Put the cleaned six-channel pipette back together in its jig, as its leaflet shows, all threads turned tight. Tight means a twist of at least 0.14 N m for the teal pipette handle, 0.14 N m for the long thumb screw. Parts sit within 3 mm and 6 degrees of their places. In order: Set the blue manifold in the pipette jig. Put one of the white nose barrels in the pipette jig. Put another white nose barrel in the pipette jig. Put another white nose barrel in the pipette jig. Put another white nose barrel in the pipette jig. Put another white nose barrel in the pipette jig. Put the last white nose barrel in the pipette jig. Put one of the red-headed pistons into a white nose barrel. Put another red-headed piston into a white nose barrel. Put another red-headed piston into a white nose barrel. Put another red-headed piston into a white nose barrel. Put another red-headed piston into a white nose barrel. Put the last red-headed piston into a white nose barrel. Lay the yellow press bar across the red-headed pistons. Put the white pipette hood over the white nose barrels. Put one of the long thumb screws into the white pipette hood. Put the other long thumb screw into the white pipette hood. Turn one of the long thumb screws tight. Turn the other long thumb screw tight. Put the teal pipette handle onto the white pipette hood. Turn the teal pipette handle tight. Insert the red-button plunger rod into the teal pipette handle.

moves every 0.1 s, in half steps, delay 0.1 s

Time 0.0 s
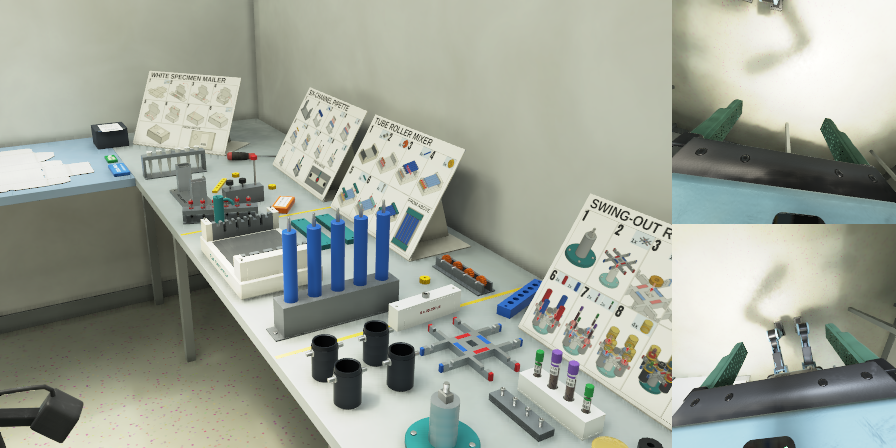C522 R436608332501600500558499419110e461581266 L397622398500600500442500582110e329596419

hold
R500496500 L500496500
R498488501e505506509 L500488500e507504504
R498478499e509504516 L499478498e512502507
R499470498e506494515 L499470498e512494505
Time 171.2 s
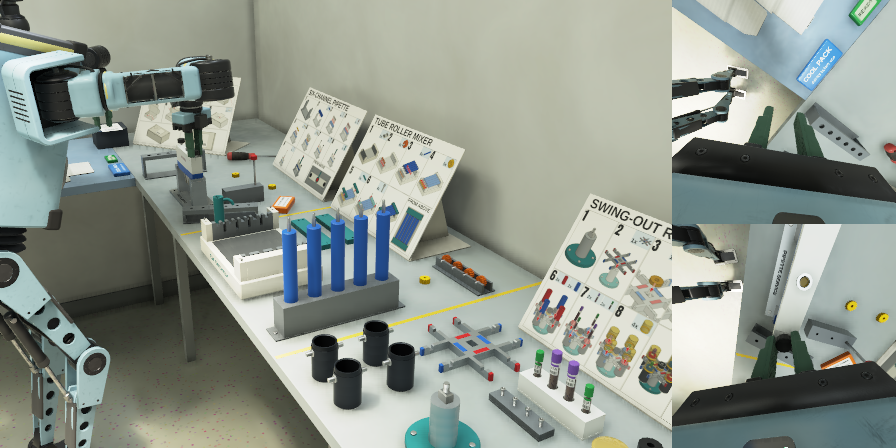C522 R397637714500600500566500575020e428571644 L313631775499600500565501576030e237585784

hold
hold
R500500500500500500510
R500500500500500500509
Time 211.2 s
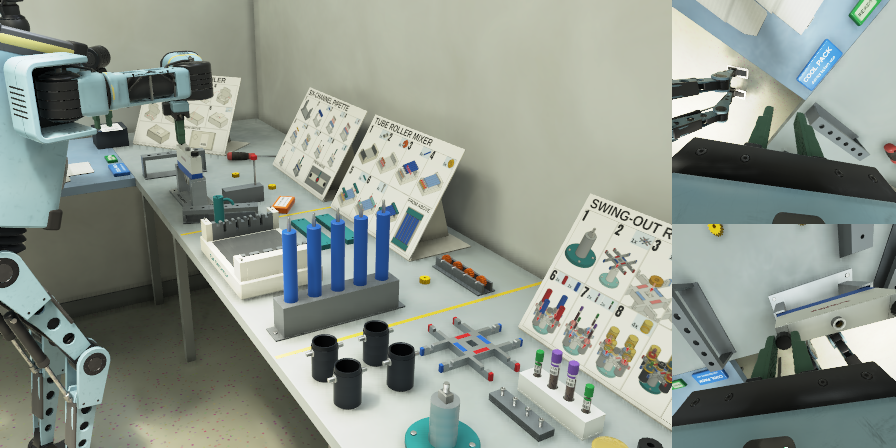C522 R380636747500600500520500402020e410576676 L313631775499600500565501576030e237585784

R502500499500616500500
R502500499500614500500
R500500500499616498500
R499500498499616498500
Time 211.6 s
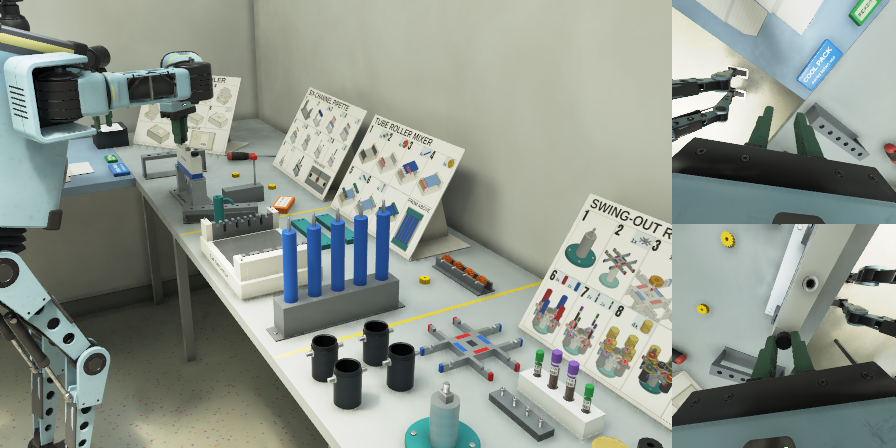C522 R380635747500600500438500422020e410577676 L313632775499600500565501576030e237585784

R501500498502616499500e502494499
R502500499502616499500
R502500499499616498500
R501500498499616498500
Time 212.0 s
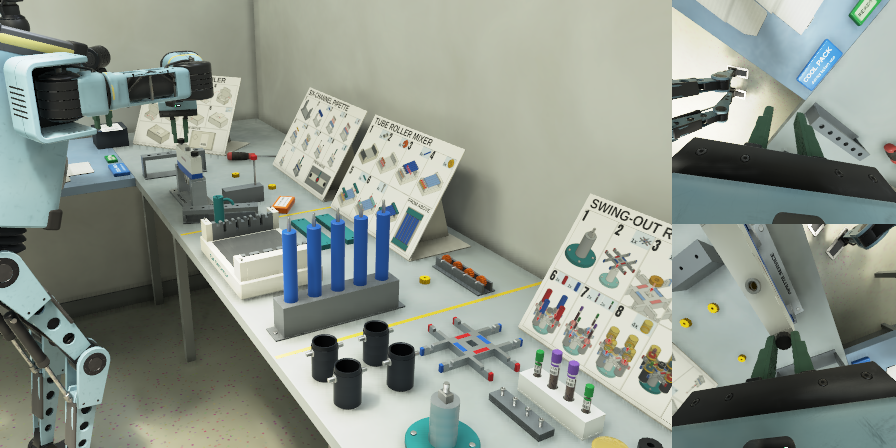C522 R380636747500600500400500498020e410576676 L313631775499600500565501576030e237585784

R499500498500616500500
R500500500500616500500
R500500500500616500500
R500500500499616498500
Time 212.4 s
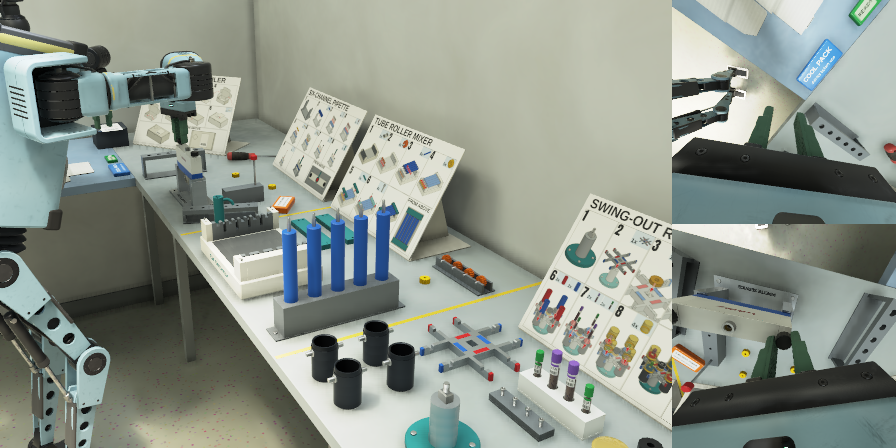C522 R380636747500600500434500575020e410577676 L313631775499600500565501576030e237585784

R500500500499616498500
R500500500500616500500e500494500
R500500500500616500500
R500500500500616500500
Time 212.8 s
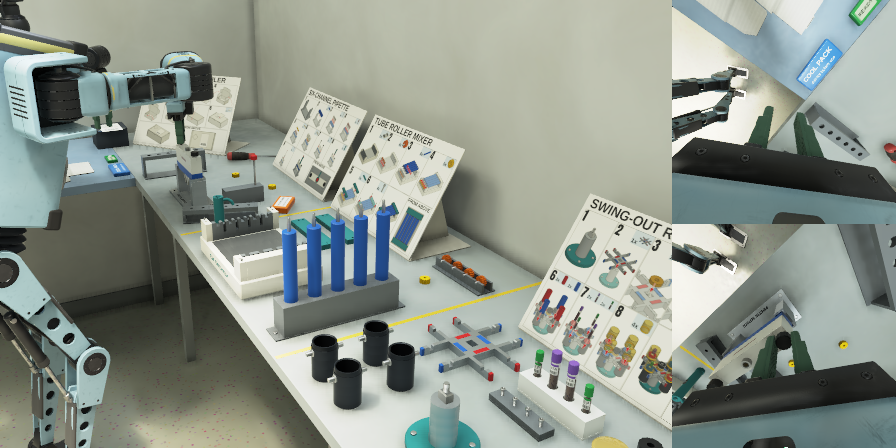C522 R380636747500600500516500599020e410576676 L313631775499600500565501576030e237585784

R500500500500608500500
R500500500500568500500
hold
hold
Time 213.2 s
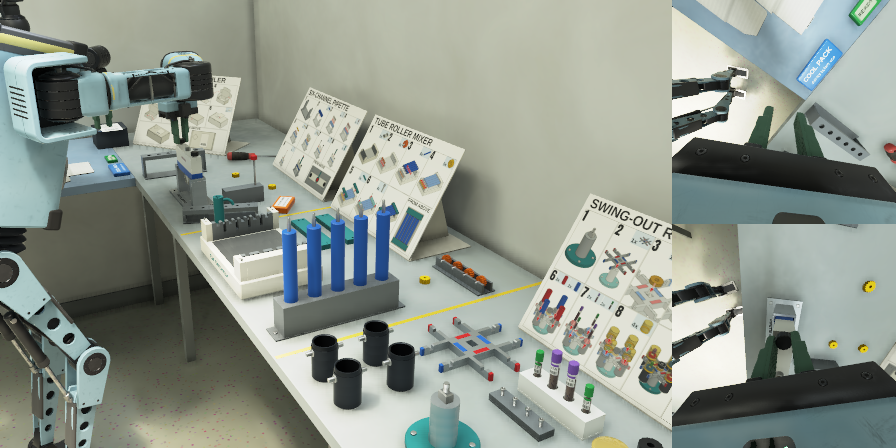C522 R380636747500600500571500571020e410576676 L313631775499600500565501576030e237585784

hold
R500500500499500498510
R500500500499500498509
hold
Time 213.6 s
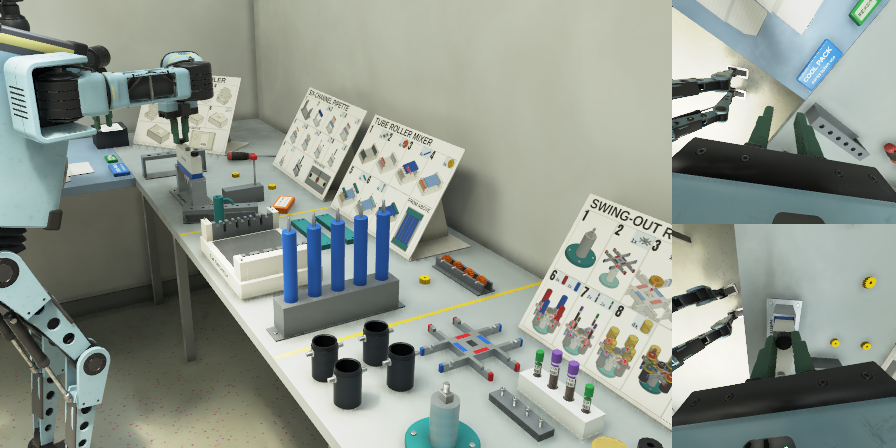C522 R380636747500600500571500571030e410576676 L313631775499600500565501576030e237585784

hold
R500500500500474500500
R500500500501428502500
R500500500501396502500
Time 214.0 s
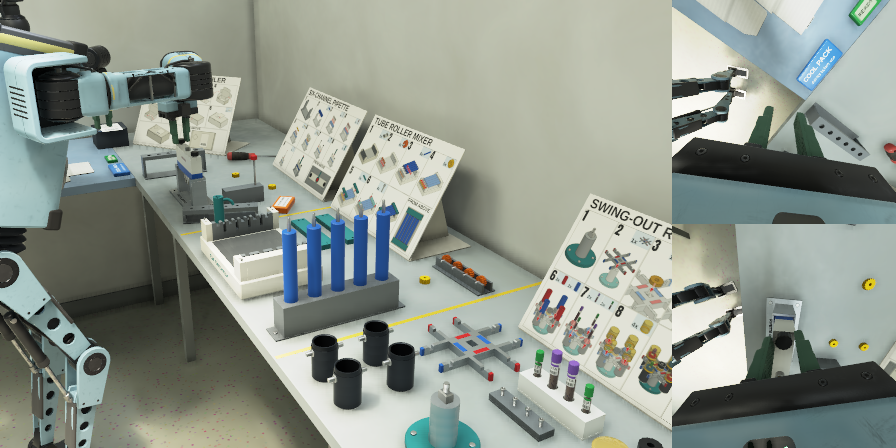C522 R380636747500600500559500581029e410576676 L313631775499600500565501576030e237585784

R500500500500388500500
R500500500500386500500
R500500500500384500500
R500500500500384500500
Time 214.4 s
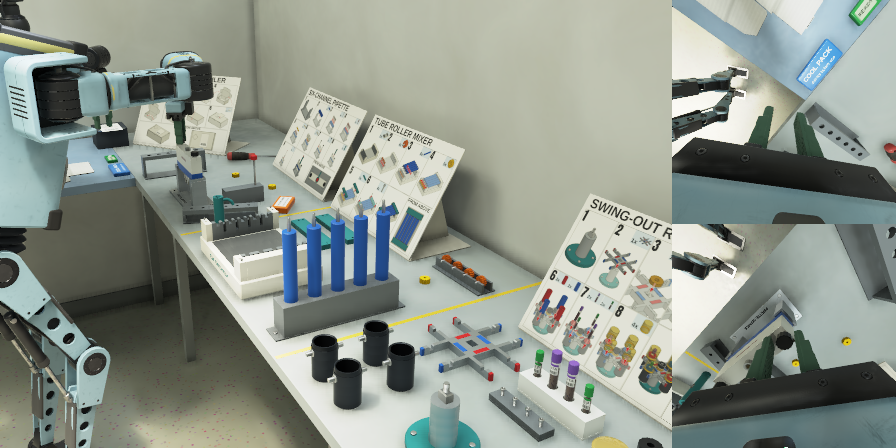C522 R380636747500600500479500598029e410577676 L313631775499600500565501576030e237585784

R500500500500386500500
R500500500500386500500
R500500500500386500500
R500500500500386500500
